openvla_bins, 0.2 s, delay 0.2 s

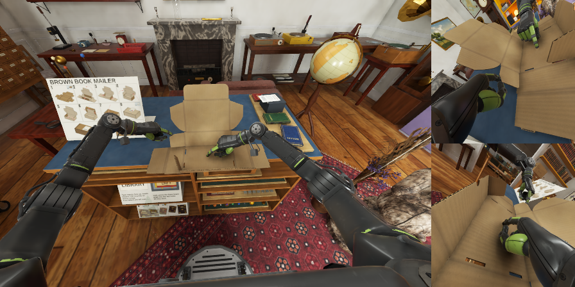R 25 61 707, -27 65 71, -96 -24 -14, 0, tips 33 78 95, 29 110 121, 5 40 64, -10 38 59, -22 37 55. L -271 -11 712, 17 57 80, -82 54 -21, 0, tips 32 -78 95, 27 -112 121, 6 -40 64, -10 -38 59, -22 -37 55. Base. Head -4 47. Camera 1391, 0 -68 -73

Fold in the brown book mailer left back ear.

128 128 128 128 128 128 0 128 128 128 128 129 128 128 128 128 128 128 128 128 128 128 143 138 115 128 129 128 0 128 128 128 129 129 129 128 128 128 128 128 128 128 128 128 128 128 128 128 128
